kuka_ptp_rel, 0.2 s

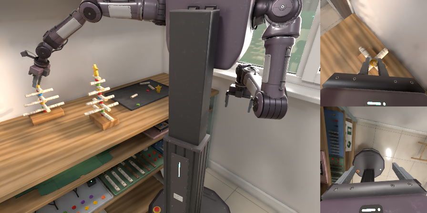R joints -21 8 -22 117 -7 -95 31, 307 -105 89, 0 0 -100, 0 -100 0, 110. L joints 78 123 -146 43 -22 22 -21, -229 858 215, -22 41 -88, 88 47 0, 23. Torso joints 871. Base. Camera -739 -268 611, 75 48 -47, 53 -85 -1

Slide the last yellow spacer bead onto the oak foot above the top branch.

L: GRIP(35.7)
